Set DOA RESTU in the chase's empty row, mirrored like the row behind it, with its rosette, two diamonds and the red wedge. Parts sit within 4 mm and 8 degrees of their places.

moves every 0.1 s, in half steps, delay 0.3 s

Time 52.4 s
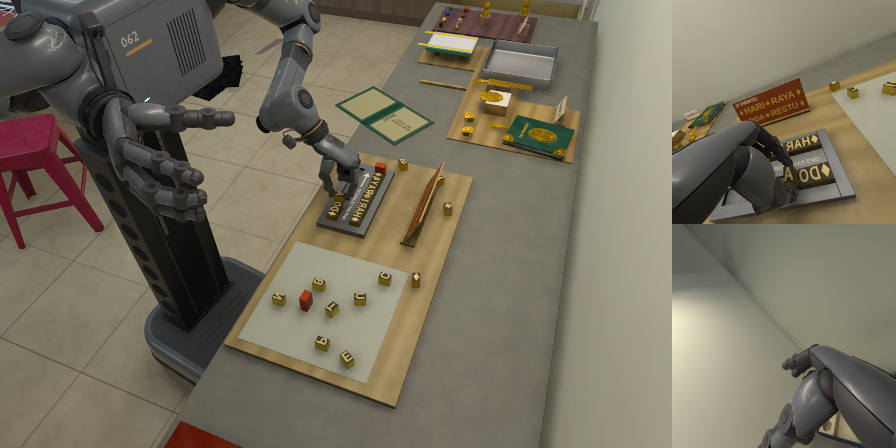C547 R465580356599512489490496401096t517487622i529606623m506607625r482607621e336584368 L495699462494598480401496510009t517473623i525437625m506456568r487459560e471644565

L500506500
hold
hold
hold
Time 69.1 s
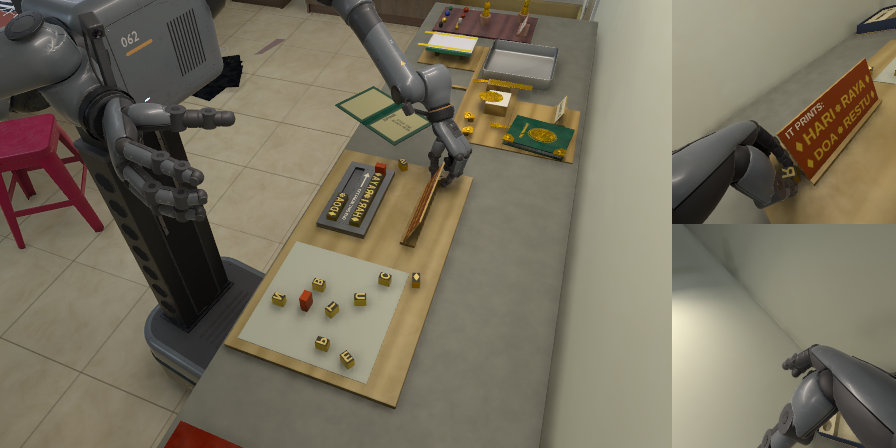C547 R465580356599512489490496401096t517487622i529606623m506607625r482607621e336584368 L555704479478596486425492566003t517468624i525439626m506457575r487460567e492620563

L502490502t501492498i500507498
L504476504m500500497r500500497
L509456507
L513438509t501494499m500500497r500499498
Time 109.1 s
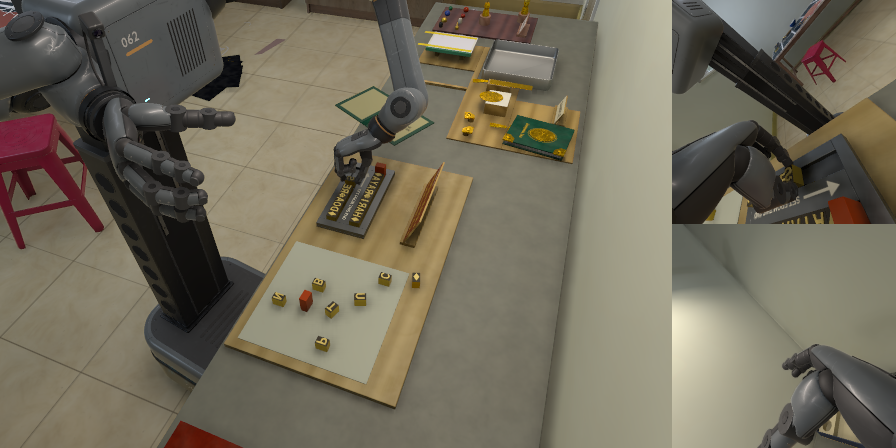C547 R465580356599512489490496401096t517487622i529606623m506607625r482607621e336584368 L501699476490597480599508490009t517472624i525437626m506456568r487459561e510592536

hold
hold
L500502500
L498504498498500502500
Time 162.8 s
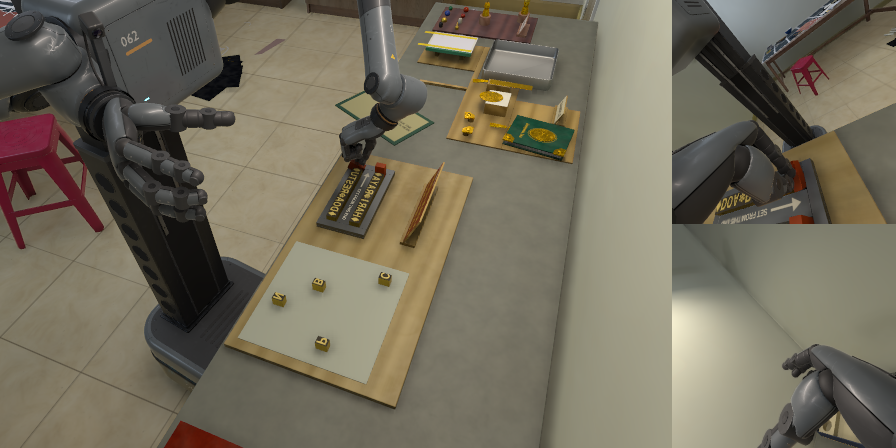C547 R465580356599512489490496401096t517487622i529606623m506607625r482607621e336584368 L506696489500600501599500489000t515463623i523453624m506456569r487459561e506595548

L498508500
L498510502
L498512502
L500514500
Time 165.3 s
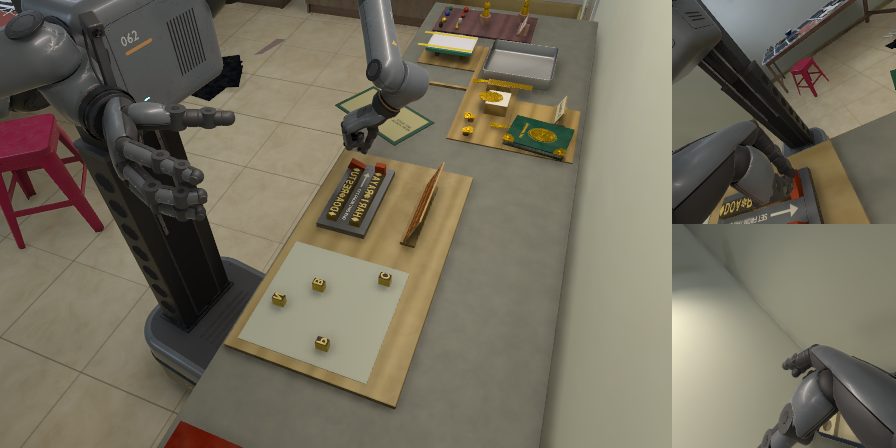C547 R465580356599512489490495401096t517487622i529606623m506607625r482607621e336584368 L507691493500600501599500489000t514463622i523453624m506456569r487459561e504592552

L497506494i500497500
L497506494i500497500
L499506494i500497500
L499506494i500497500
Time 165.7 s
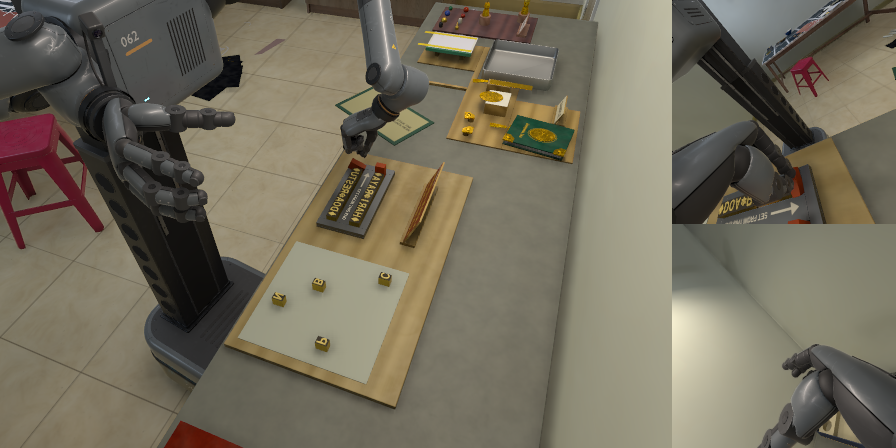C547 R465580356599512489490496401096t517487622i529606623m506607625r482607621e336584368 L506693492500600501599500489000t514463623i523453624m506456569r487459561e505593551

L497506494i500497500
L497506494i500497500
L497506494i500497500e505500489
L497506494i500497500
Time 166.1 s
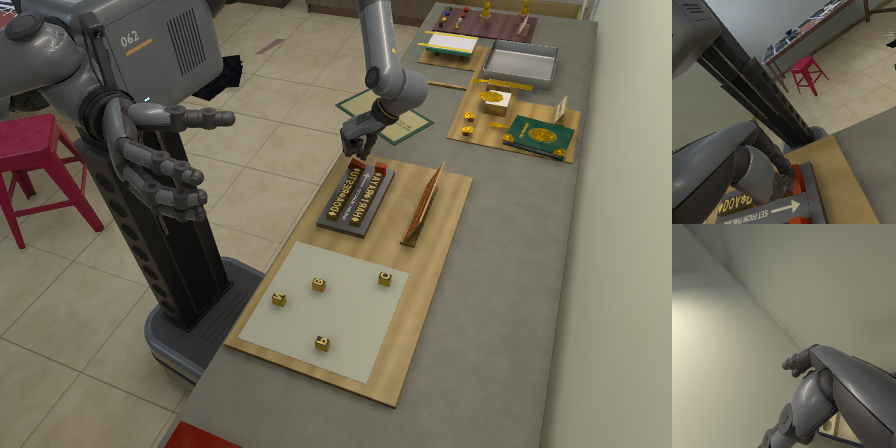C547 R465580356599512489490496401096t517487622i529606623m506607625r482607621e336584368 L506694490500600502599500489000t514463623i523453624m506456569r487459561e505595550

L500506496i500497500
L500506498i500497500
L498506500i500497500
L500506502i500497500
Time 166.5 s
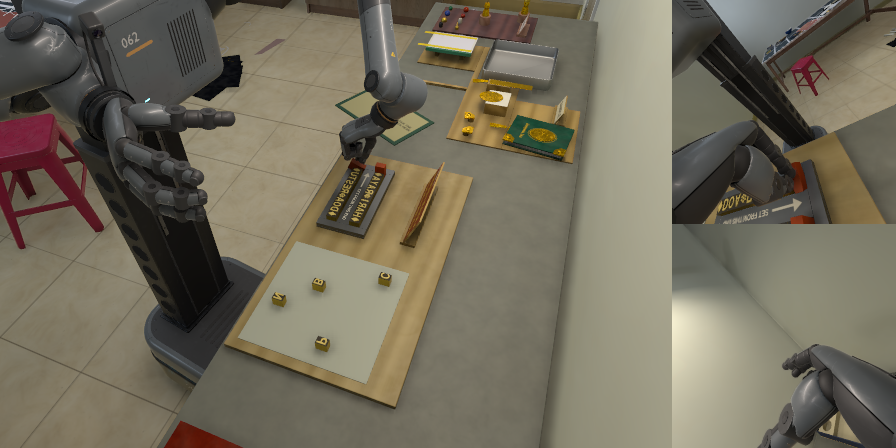C547 R465580356599512489490496401096t517487622i529606623m506607625r482607621e336584368 L506695489500600501599500489000t514463623i523453624m506456569r487459561e506595548

L500506500i500497500
L500506500i500497500
L500508500i500496500
L498510500i500496501
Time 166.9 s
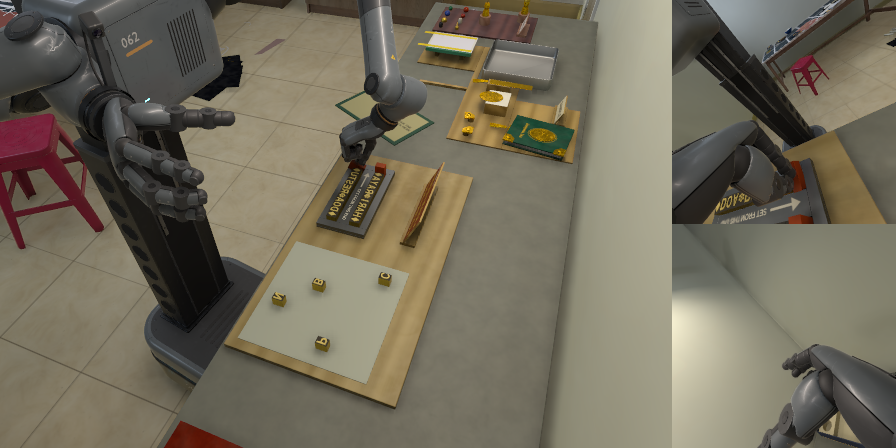C547 R465580356599512489490496401096t517487622i529606623m506607625r482607621e336584368 L506696489500600501599500489000t514463623i523454623m506456569r487459561e506595548

L498510502t501497499i500495501
L498512502i500494501
L498514502i500494501
L500516502i500493502
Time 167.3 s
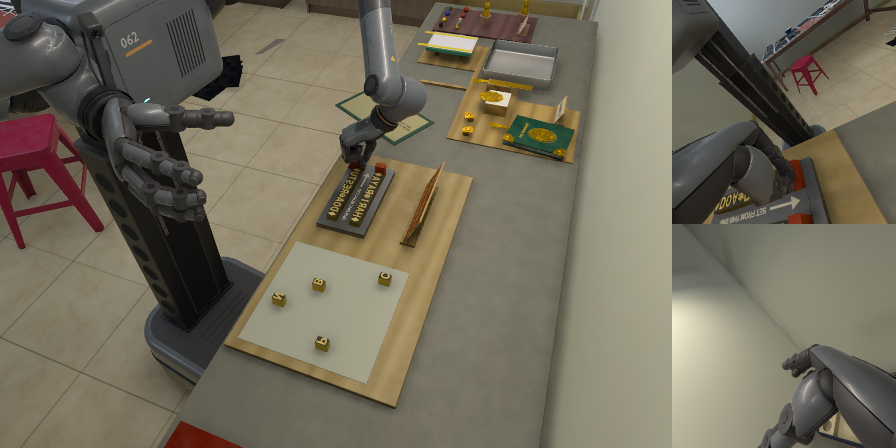C547 R465580356599512489490496401096t517487622i529606623m506607625r482607621e336584368 L506697489501600502599500489000t514464623i523456623m506456569r487459561e506596547

L500518502t501496499i501493502
Li501492502
L498506504t501496499i501491502
L496490504i501490502
L494480505
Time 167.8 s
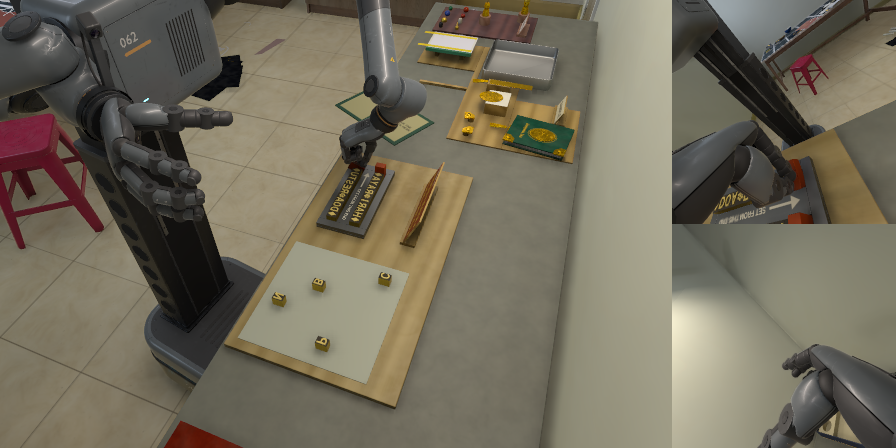C547 R465580356599512489490496401096t517487622i529606623m506607625r482607621e336584368 L506697489501600502599499489000t513466623i523458622m506456569r487459561e507596547

L496478502
L500480500t501497499i500499500
L500484500t502493498i500506498m500500498r500500499
Lt501504501i500495502m500500506r500501505
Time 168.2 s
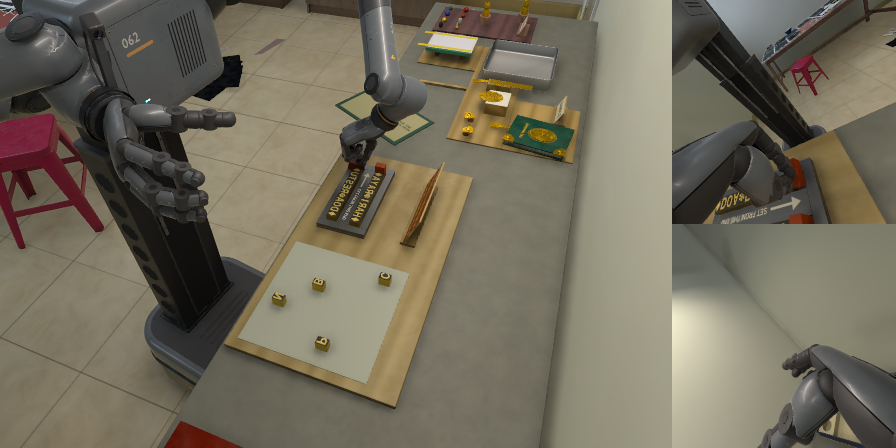C547 R465580356599512489490496401096t517487622i529606623m506607625r482607621e336585368 L506695490500600502599500489000t514462622i524450623m506456569r487459561e506595549

L500498500t501503502i500497502m500500506
L500498500t501502501
hold
hold
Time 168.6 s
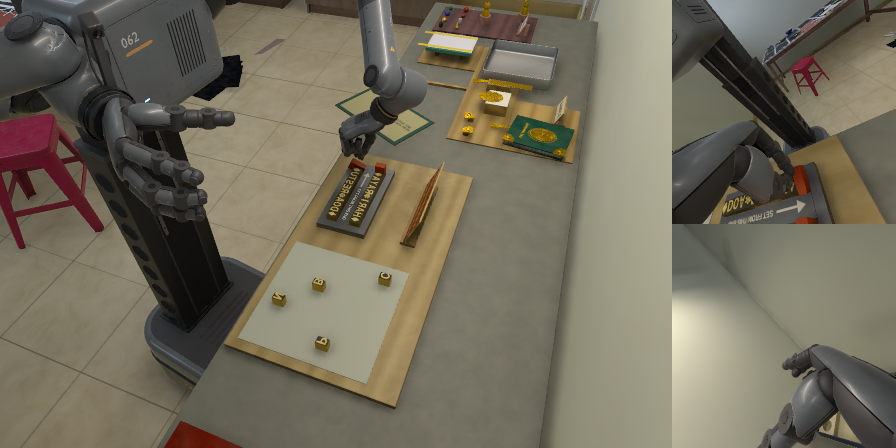C547 R465580356599512489490496401096t517487622i529606623m506607625r482607621e336584368 L506692490500600501599500489000t515462622i524448624m506457572r487459564e505594549

L500500500500498500500t501506500i501492499
L500498500498496502500t501512501i501486500
L500498502496490502500
L500498502492480501500t500507500i501492500
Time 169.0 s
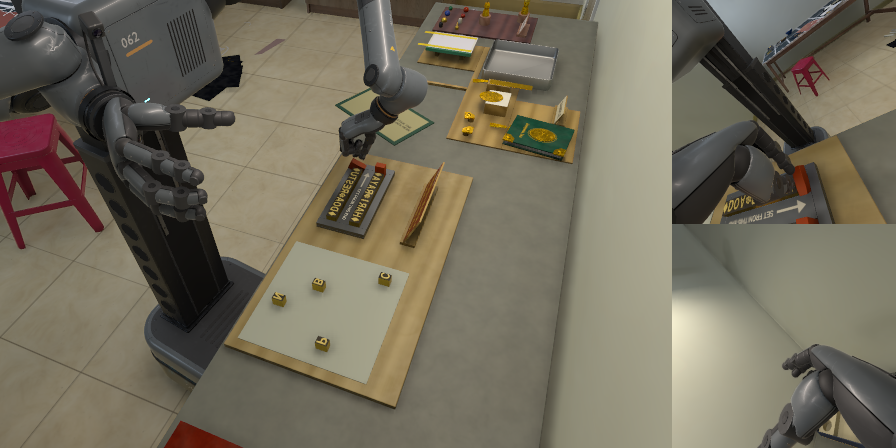C547 R465580356599512489490496401096t517487622i529606623m506607625r482607621e336584368 L506692490500600501599500489000t515462623i524447625m506456575r487460566e505593549

L498498502490472501500t500503500
L498498504488468503500t501501500
L498500504486466502500e479486532
L498500504486466500500
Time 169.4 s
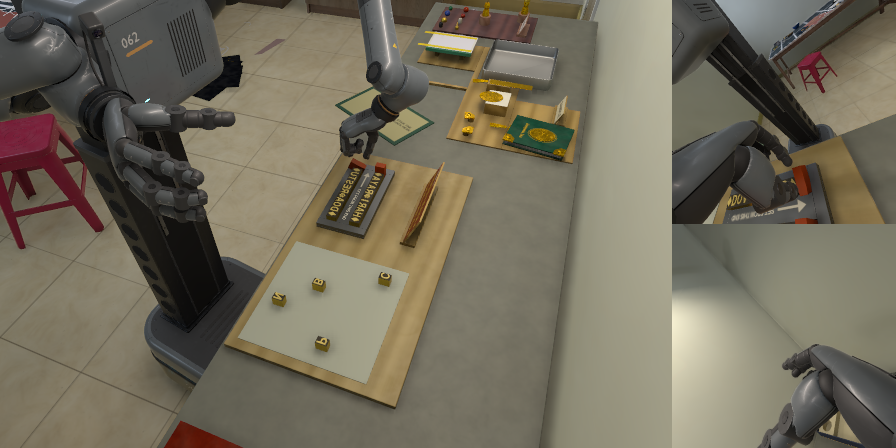C547 R465580356599512489490496401096t517487622i529606623m506607625r482607621e336584368 L506691489499600497600501500012t516474624i525433625m506456575r487460566e503592554

L498500504486464500500i500501500
L496500504486464500500
L496500504486466500500
L496500504486466498500
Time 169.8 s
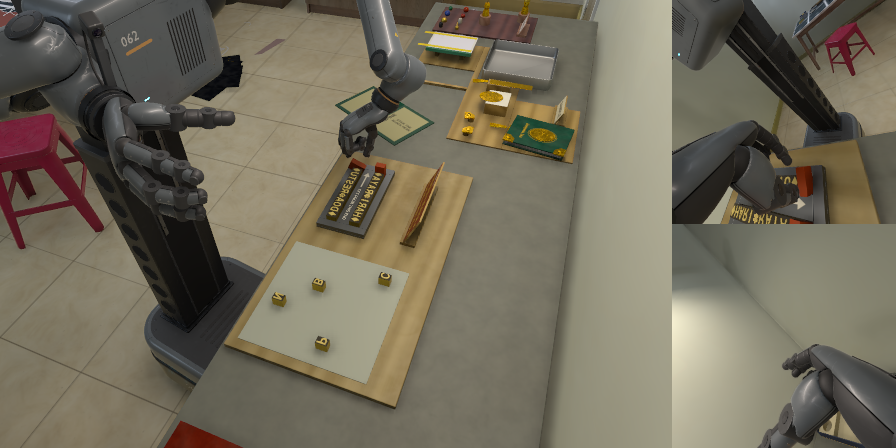C547 R465580356599512489490495401096t517487622i529606623m506607625r482607621e336584368 L505691490501599487597503526013t517475624i525433625m506456575r487460566e498589561

L496500504487464495500
L494500505487464495500
L494498503487466495500
L496498502487466493500
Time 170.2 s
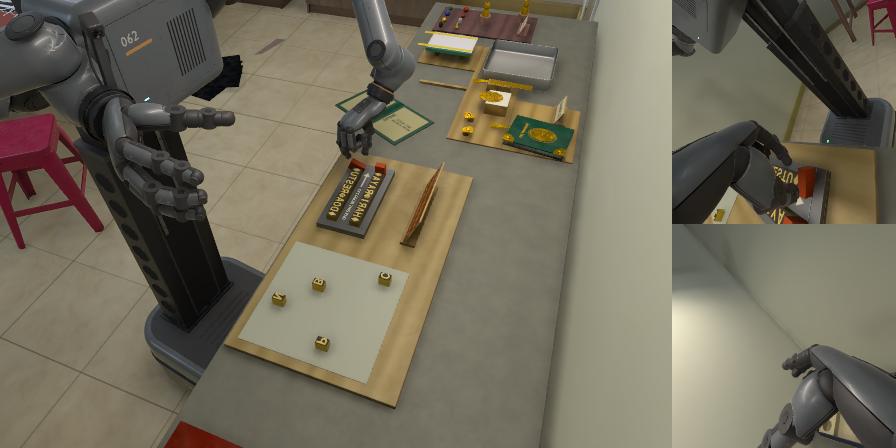C547 R465580356599512489490496401096t517487622i529606623m506607625r482607621e336584368 L505691491507597478586505551013t517475624i525434625m506456575r487460566e492586568

L496500502487466493500
L494500503489466493500
L494500503489464491500
L492500503489464491500
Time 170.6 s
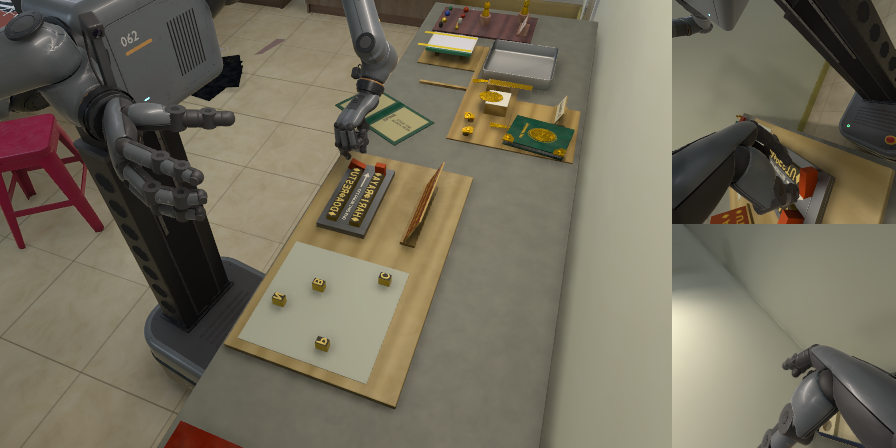C547 R465580356599512489490496401096t517487622i529606623m506607625r482607621e336584368 L504691491519594472567508573013t517475624i525434625m506456575r487460566e486582573

L494500501493474493500
L498500500495486494500
L500500500498492496500
L500502500498494498500
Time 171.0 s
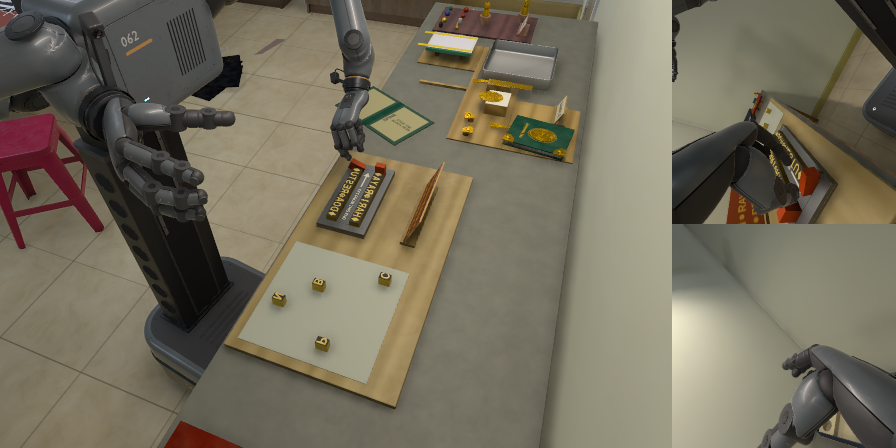C547 R465580356599512489490495401096t517487622i529606623m506607625r482607621e336584368 L503691492532591472548510587013t517475624i525434625m506456575r487460566e482579575

L498502500498494498500
L500500500498492498500
L500498500500494498500e493502507
L496500500500494498500e491506509
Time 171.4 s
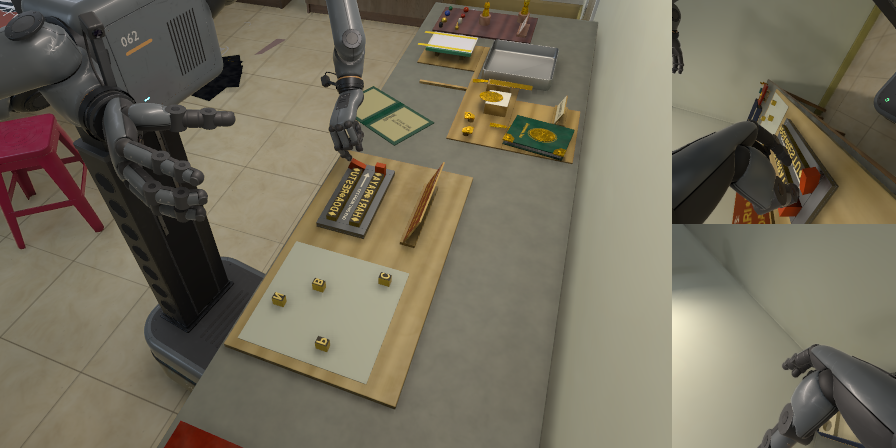C547 R465580356599512489490496401096t517487622i529606623m506607625r482607621e336584368 L503691492535589473543510589013t517475624i525434625m506456575r487460566e481579576

L496502500498494498500e493506509
L500500498498494498500e495506507
L498498500496492496500e479512514
L496498500495486494500
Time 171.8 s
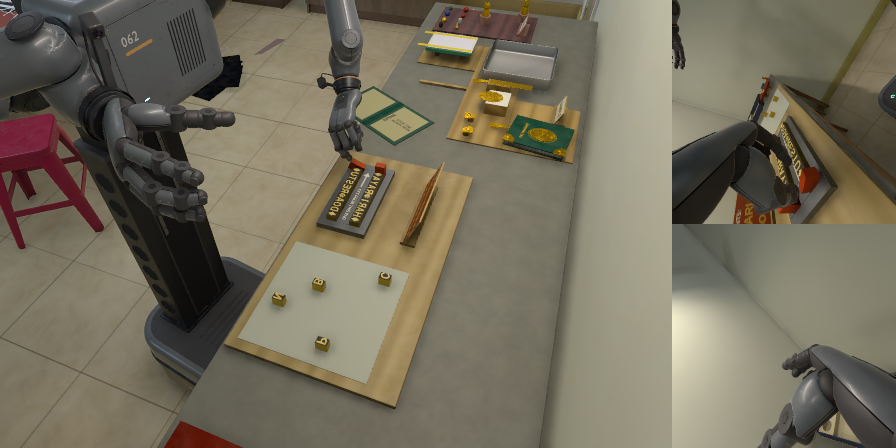C547 R465580356599512489490496401096t517487622i529606623m506607625r482607621e336585368 L503691492538589474539510592013t517475624i525434625m506456575r487460566e480580577

L496500502493480493500
L498500504495476490500
L501498506495472490500
L499498506495472490500e472518521
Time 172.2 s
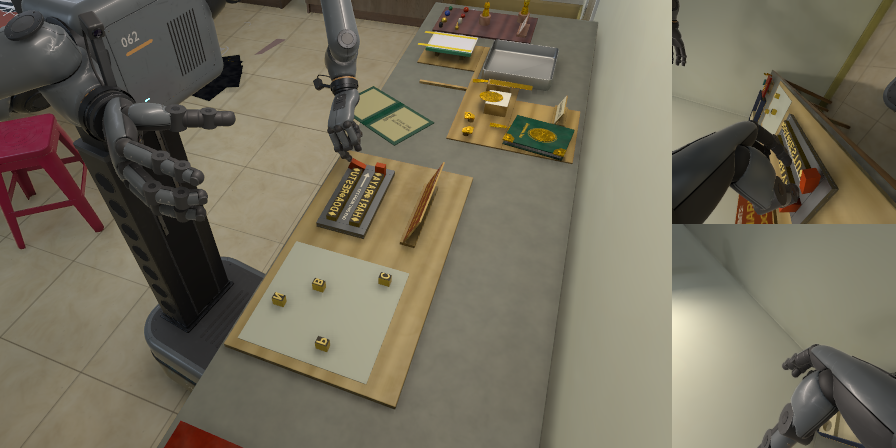C547 R465580356599512489490496401096t517487622i529606623m506607625r482607621e336584368 L503691491541588475534511594013t517475624i525434625m506456575r487460566e477582579

L496500502497478492500
L498502496497486494500
hold
L500502500500498498500
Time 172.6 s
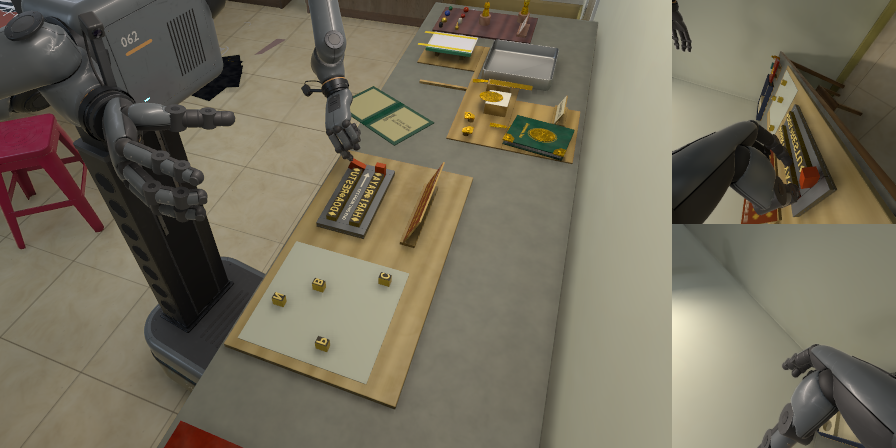C547 R465580356599512489490495401096t517487622i529606623m506607625r482607621e336584368 L502691492551584481516512598013t517475624i525434625m506456575r487460566e472586583

hold
hold
L498508500498500502500
L500518498498502504500
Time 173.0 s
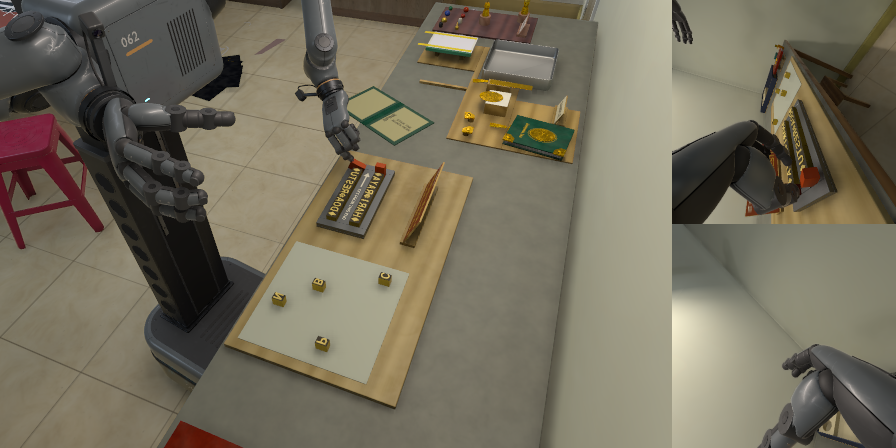C547 R465580356599512489490496401096t517487622i529606623m506607625r482607621e336584368 L503692492553583482513512598013t517475624i525434625m506456575r487460566e471588584

L500522498498502504500
L500522500
L500518500
L498512498e508506497
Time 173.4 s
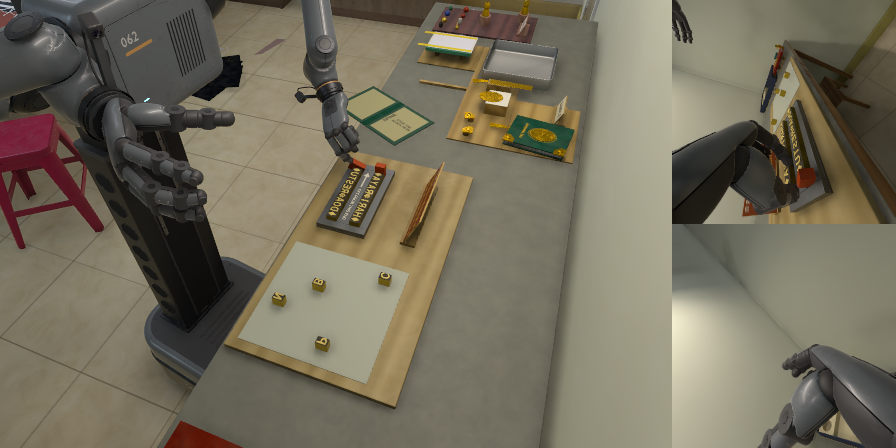C547 R465580356599512489490496401096t517487622i529606623m506607625r482607621e336584368 L502695492551584481514514598013t517475624i525434625m506456575r487460566e471591584

L498506498e506502497
L500502500
hold
Lt500497500i500502500
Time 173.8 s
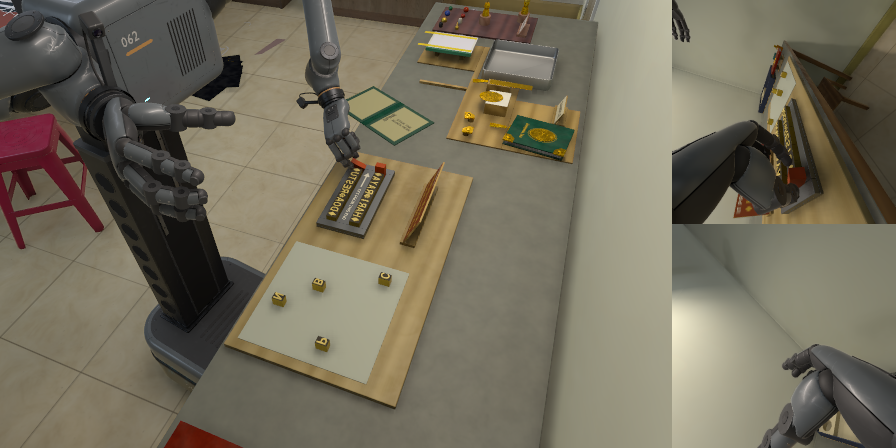C547 R465580356599512489490496401096t517487622i529606623m506607625r482607621e336584368 L502698492551584481514514598013t517475624i525434625m506456575r487460566e472594584

Lt500494500i500505500
hold
Lt500495500i500505500
Lt500495500i500505500
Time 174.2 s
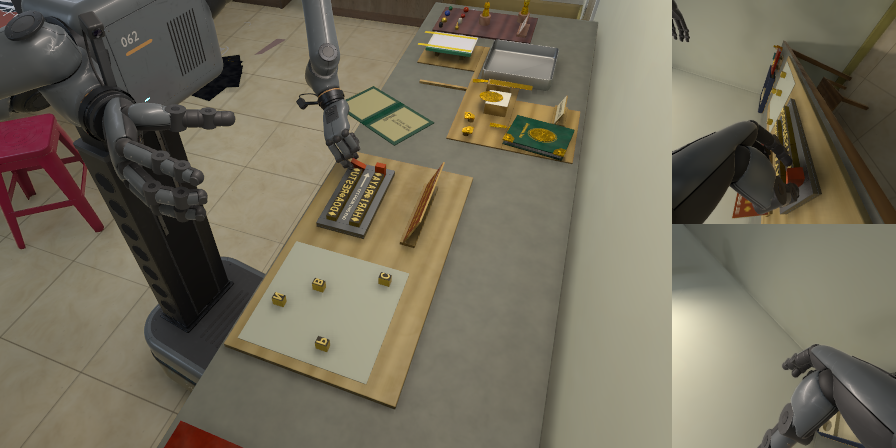C547 R465580356599512489490495401096t517487622i529606623m506607625r482607621e336584368 L502698492551584481514514598009t517472624i525436625m506456575r487460566e472594584

Lt500495500i500505500
Lt500497499i500503499
Lt501494498i500506498m500500497r500500498
Lr500500497
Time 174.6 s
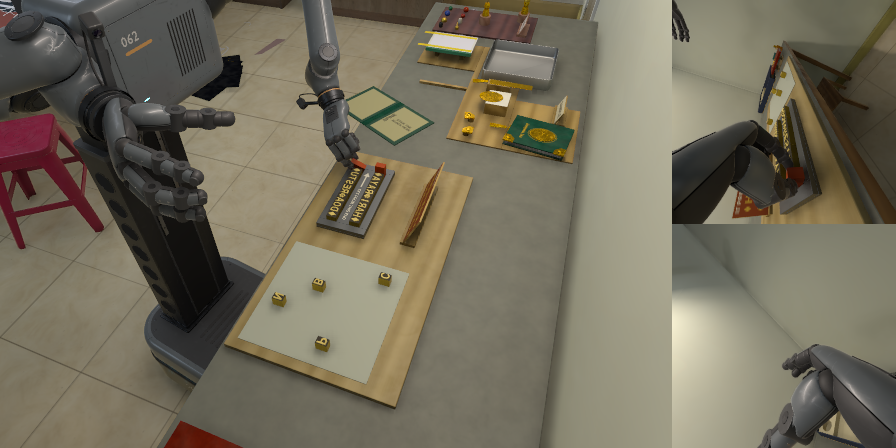C547 R465580356599512489490496401096t517487622i529606623m506607625r482607621e336584368 L502698492551584481514514598003t517468624i525440626m506456575r487460566e472594584

L500494500t501492498i499508498m500500497
L500488500m500500497r500500497
L500482500e509470493
L502478500500498500500m500500497r500500497
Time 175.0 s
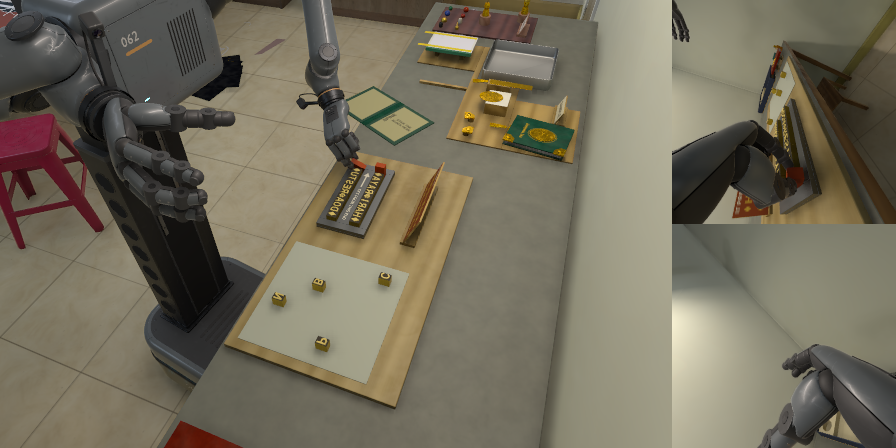C547 R465580356599512489490496401096t517487622i529606623m506607625r482607621e336584368 L502697492551584481514514598002t517467624i525440625m506456572r487460564e472594584

L504478504498496504500
L509482507497492510500m500500497r500499498
L513486509496486517500
L517490510496480521500
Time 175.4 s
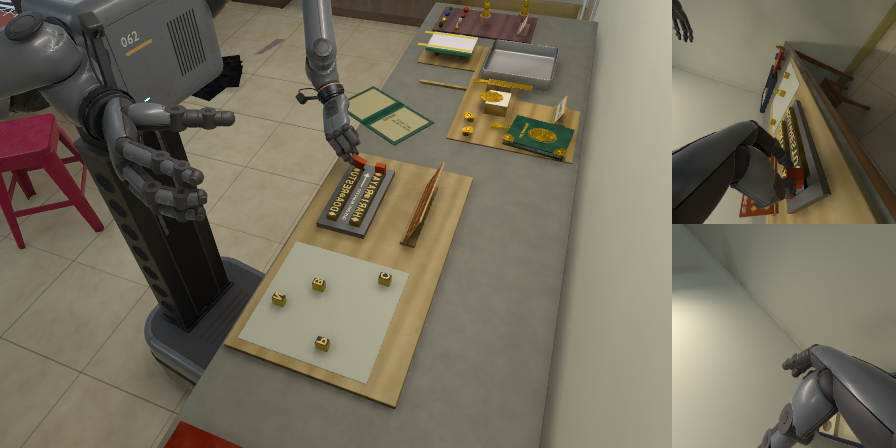C547 R465580356599512489490496401096t517487622i529606623m506607625r482607621e336584368 L503692492549585482511515598002t516467624i525441625m506456568r487459560e473587582

L519496512495480525500
L519498512495480525500
L519500512494480523500
L519500512494480523500
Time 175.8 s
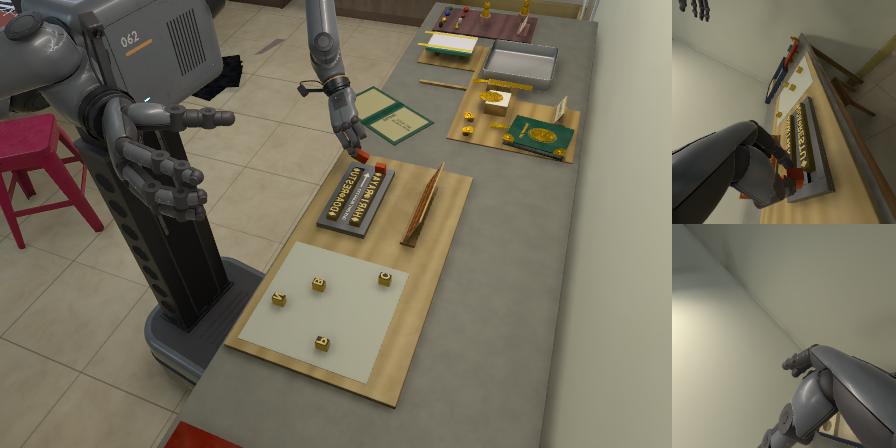C547 R465580356599512489490496401096t517487622i529606623m506607625r482607621e336584368 L506691495537592484494519598002t516467624i525441625m506456566r487459560e475581580

L517500510494480523500e507488491
L515500510494480523500
L517500510494480523500
L515500510495478525500
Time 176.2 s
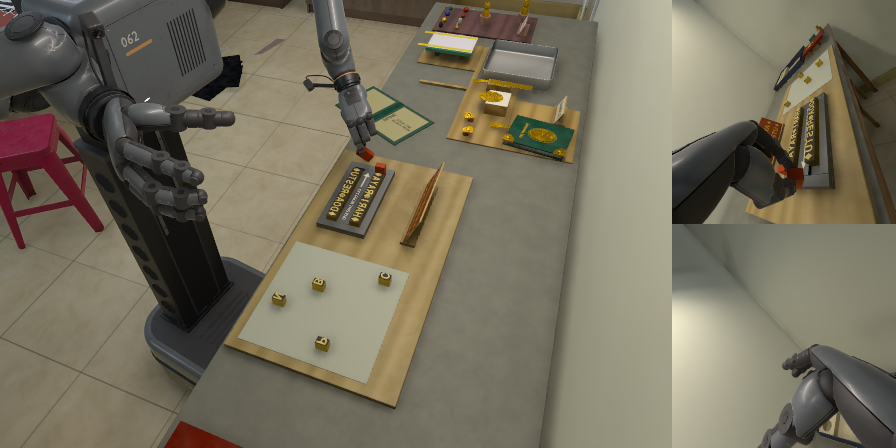C547 R465580356599512489490495401096t517487622i529606623m506607625r482607621e336584368 L509691497524596485478520595002t516467624i525441625m506456566r487459560e476579578

L515500510494478523500
L513500511494480523500
L513500511492480523500t503493498r500499499
L513500509494482523500
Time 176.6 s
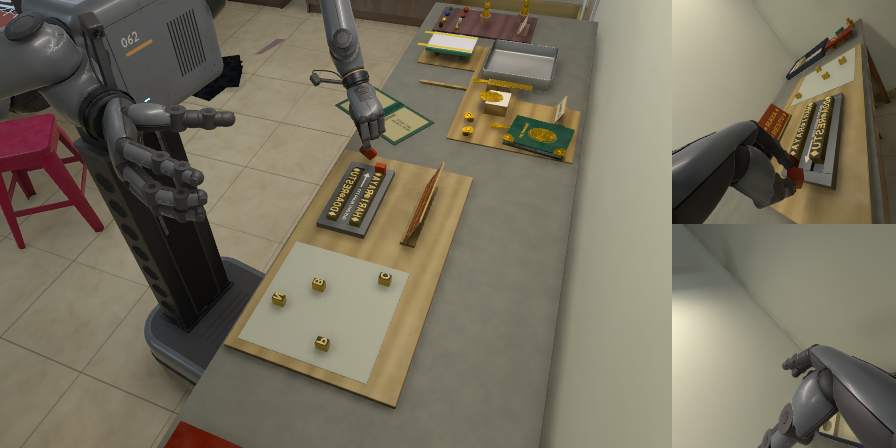C547 R465580356599512489490496401096t517487622i529606623m506607625r482607621e336584368 L512691499509598484460519589002t516467624i525441625m506456566r487459560e477577577

L507502507496486517500
L506502503497492510500
L502500502499494508500
L504500504499494506500
